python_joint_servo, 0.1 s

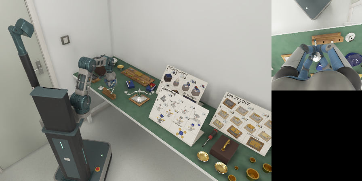R joints 127 -111 24 96 -2 60 -17, 351 -242 946, 1 1 -100, 100 4 1, 0, tips 0 -6 157, 11 0 158, 0 6 158, -11 0 155. Torso joints 581. Base. Camera -1013 -677 2001, 78 12 -62, 15 -99 0
arm.servo_j([2.225, -1.937, 0.416, 1.673, -0.028, 1.047, -0.299])
arm.gripper.move(0.000)
arm.move_thumb(0.000, -0.006, 0.157)
arm.move_index(0.011, 0.000, 0.158)
arm.move_middle(0.000, 0.006, 0.158)
arm.move_ring(-0.011, 0.000, 0.155)
torso.move(0.581)
base.move(0.000, 0.000, 0.000)

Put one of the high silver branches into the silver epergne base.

arm.servo_j([2.225, -1.938, 0.422, 1.680, -0.027, 1.033, -0.300])
arm.move_thumb(0.000, 0.024, 0.134)
arm.move_index(-0.033, 0.000, 0.118)
arm.move_middle(0.001, -0.037, 0.118)
arm.move_ring(0.026, 0.000, 0.123)
